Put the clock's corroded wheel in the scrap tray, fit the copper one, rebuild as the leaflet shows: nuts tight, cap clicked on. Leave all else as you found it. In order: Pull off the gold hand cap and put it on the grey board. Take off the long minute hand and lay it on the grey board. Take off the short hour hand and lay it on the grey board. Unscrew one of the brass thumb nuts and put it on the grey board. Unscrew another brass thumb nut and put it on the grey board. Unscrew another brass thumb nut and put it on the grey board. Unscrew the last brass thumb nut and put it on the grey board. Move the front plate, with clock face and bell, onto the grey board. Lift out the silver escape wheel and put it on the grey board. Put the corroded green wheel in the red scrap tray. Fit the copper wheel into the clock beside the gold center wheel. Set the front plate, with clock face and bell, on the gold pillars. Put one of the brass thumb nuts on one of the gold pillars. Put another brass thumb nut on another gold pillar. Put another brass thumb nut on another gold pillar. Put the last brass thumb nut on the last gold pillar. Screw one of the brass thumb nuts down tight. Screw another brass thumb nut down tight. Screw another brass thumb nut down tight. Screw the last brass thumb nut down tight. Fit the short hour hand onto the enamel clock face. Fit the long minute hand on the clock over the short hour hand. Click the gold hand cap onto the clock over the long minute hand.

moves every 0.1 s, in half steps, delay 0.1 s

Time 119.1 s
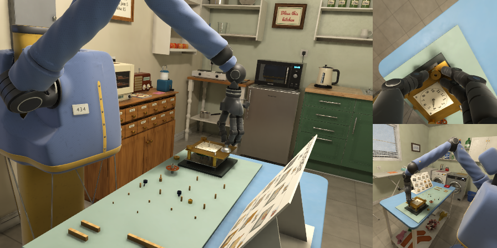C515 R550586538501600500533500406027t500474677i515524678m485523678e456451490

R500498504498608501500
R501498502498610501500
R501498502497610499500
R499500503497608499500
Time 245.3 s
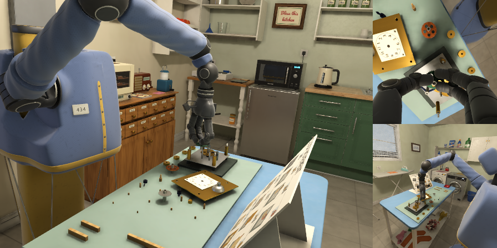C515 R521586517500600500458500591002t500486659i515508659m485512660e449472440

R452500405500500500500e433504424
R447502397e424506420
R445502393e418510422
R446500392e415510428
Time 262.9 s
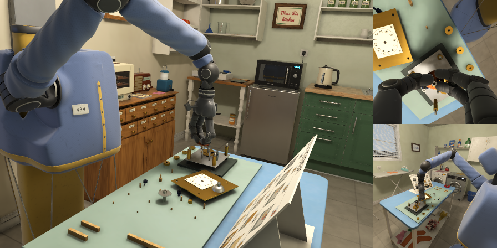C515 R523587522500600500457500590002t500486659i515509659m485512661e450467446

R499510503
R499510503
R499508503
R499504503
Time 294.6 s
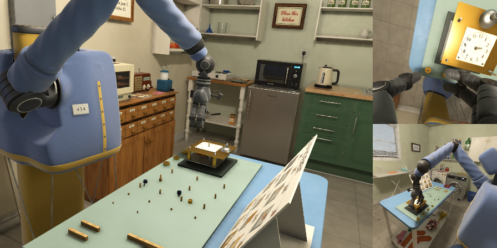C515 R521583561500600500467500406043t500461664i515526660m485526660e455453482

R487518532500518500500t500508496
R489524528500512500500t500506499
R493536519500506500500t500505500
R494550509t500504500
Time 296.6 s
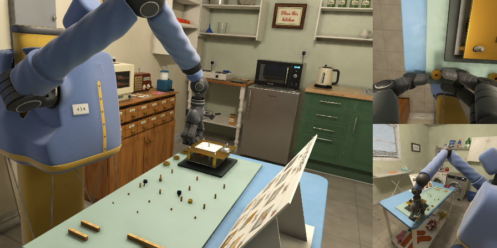C515 R518606568500600500454500411026t500475659i515523660m485523660e467466484

R498520501
R498514501
R498506501
hold
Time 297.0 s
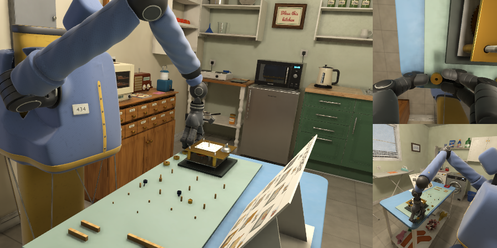C515 R518611568500600500454500411026t500475659i515523660m485523660e469469485

hold
Rt500505500i500495500m500495500
hold
Rt500505500i500495500
Rt500503500i500495500m500495500
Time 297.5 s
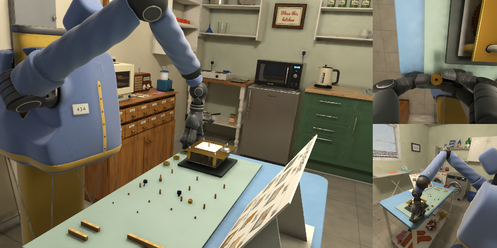C515 R518611568500600500454500411018t500479658i515520660m485519660e469469485

Rt500499500i500495500m500495500
Ri500499500m500500501
Rt500501499i500499499m500500499
Rt500504498i500499498m500500499
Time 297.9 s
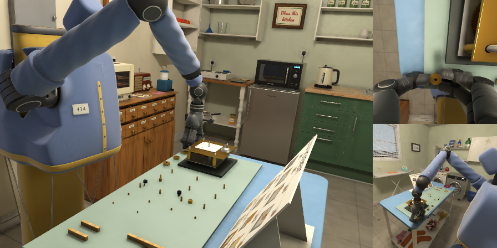C515 R518610568500600500454500411016t500479659i515517661m485517660e469469485

hold
Rt500504499i500497499m500497499
Rt500503499
hold
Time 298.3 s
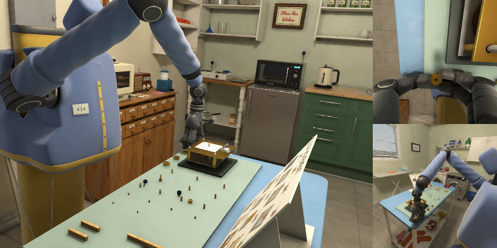C515 R518611568500600500454500411014t500481658i515518660m485517660e469469485

Ri500496499
R498492501
R498478501
R500460500500502500500
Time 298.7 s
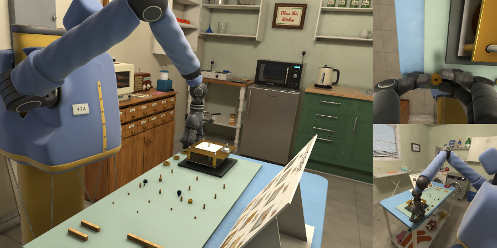C515 R518610568500600500454500411014t500481658i515517660m485516660e468468484

R502446496500504500500
R508434486500510500500
R517420470500516500500
R524422456498522501500e462466474
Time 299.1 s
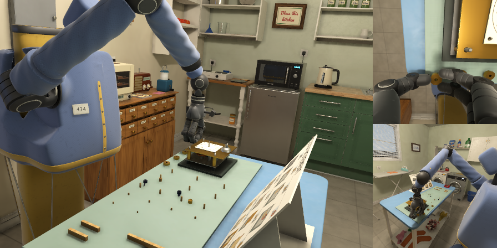C515 R519597566501600500449500414014t500481658i515517660m485516660e462461480

R530436446498528501500e469476473
R531458448500528500500e481490470
R527476452500524500500
R520490464498520501500
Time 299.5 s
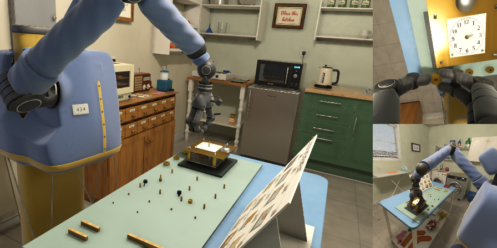C515 R525585554500600500434500425014t500481658i515517660m485516660e457458474

R512502481498514501500
R506504494
R502502499
hold
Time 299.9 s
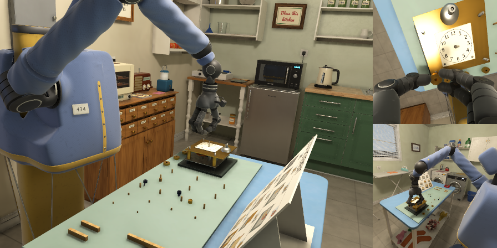C515 R528586550500600500428500431014t500481658i515517660m485516660e457459473

hold
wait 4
R498498501500502500500
hold
hold
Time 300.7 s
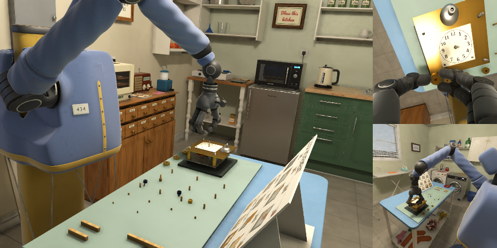C515 R528586550500600500427500431014t500481658i515517660m485516660e457459473

hold
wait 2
R498510504500498500500
R497520507
R497522507
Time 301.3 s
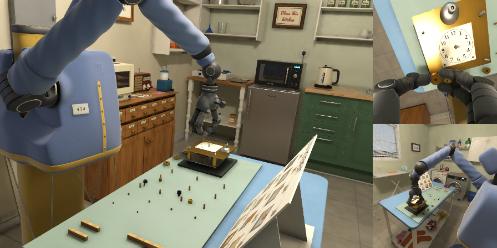C515 R528588550500600500428500431014t500481658i515517660m485516660e459460473

R498516504499500498500
R498512501
R498510501
R499508503
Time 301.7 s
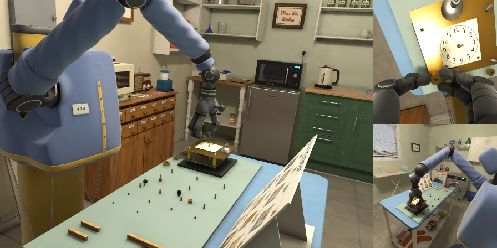C515 R527591550500600499428500431014t500481658i515517660m485516660e460461473

R499502503
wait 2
Rt500502499i500497498
Rt500501500i500499500m500499500
Rt500499500i500501500m500501500
Rt500498500i500502500m500502500
Rt500496500i500503500m500504500
Rt500496500i500504500m500504500
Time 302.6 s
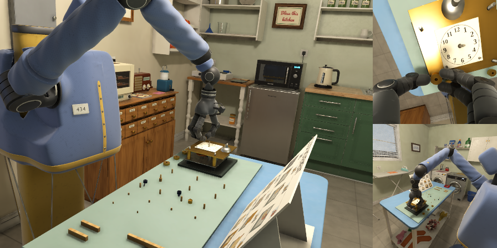C515 R527592550500600499428500431017t500479658i515519661m485517660e460462472

hold
Rt500499500m500502500
Ri500502500m500502500
hold
R498496501i500501499
R498484501
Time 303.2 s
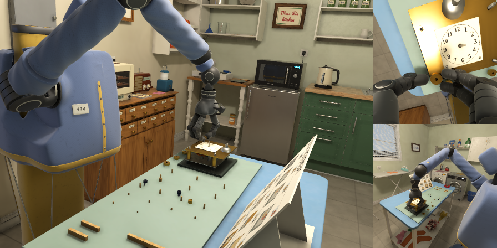C515 R527592550500600499428500431024t500476658i515523661m485522660e460462472

R498472501t500499500m500501500
R489466502500496500500
R474470504500492500500m500501500
R454492505500486500500
